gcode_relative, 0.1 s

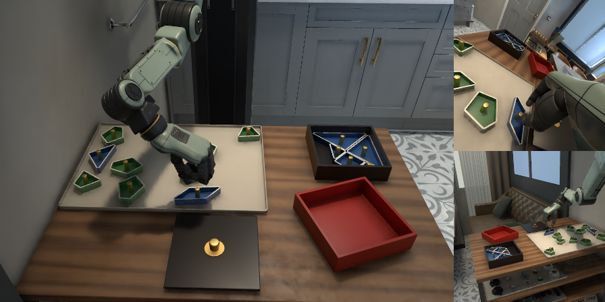R 674 61 76, 0 8 -100, 0 100 8, 10, tips 19 36 149, 21 77 151, 7 53 90, -13 48 80. Camera 1348 238 707, -78 -12 -62, -15 99 0

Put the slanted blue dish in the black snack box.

G91 G1 X0.1 Y-0.2 Z-0.4 A0.0 B0.0 C0.0 S9.8
